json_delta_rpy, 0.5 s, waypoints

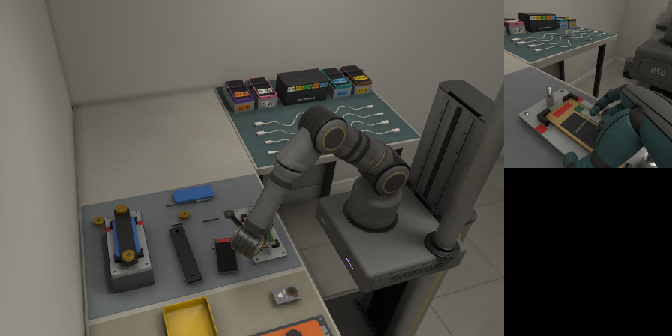R 376 -88 39, 17 -61 -77, -97 -25 -1, 36, tips 13 6 97, 13 73 98, 5 37 61. Base. Camera 691 717 988, -27 -72 -64, -95 32 4

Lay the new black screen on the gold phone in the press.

{"arm": {"position": {"x": 37.3, "y": 7.9, "z": 3.0}, "rotation": {"roll": 0.8, "pitch": 0.4, "yaw": 35.1}, "grip": 0.37, "thumb": {"thumb_x": -0.2, "thumb_y": 6.3, "thumb_z": -2.5}, "index": {"index_x": 0.3, "index_y": -6.7, "index_z": -1.8}, "middle": {"middle_x": 0.0, "middle_y": 0.2, "middle_z": 0.3}}, "base": {"forward": -0.1, "left": 0.0, "turn_left": 0.0}}
